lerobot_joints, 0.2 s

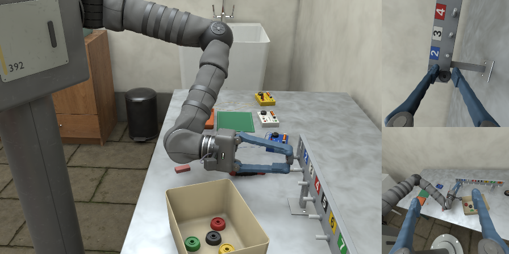R joints 89 40 -25 138 -118 109 15, 348 -62 540, 48 72 -50, 80 -59 -9, 124. L joints 78 30 -124 103 26 -123 -102, 653 221 125, 95 30 -1, -1 0 -100, 31. Camera 850 -454 558, -50 74 -46, 83 56 -1
{"right_j1.pos": 88.7, "right_j2.pos": 39.7, "right_j3.pos": -24.7, "right_j4.pos": 137.7, "right_j5.pos": -118.4, "right_j6.pos": 108.8, "right_j7.pos": 15.0, "right_grip.pos": 100, "left_j1.pos": 77.7, "left_j2.pos": 30.4, "left_j3.pos": -124.1, "left_j4.pos": 103.2, "left_j5.pos": 26.0, "left_j6.pos": -122.8, "left_j7.pos": -101.6, "left_grip.pos": 25}

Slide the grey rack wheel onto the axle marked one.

{"right_j1.pos": 88.7, "right_j2.pos": 39.7, "right_j3.pos": -24.7, "right_j4.pos": 137.7, "right_j5.pos": -118.4, "right_j6.pos": 108.8, "right_j7.pos": 15.0, "right_grip.pos": 100, "left_j1.pos": 78.1, "left_j2.pos": 30.3, "left_j3.pos": -124.3, "left_j4.pos": 102.7, "left_j5.pos": 25.9, "left_j6.pos": -122.0, "left_j7.pos": -101.8, "left_grip.pos": 0}
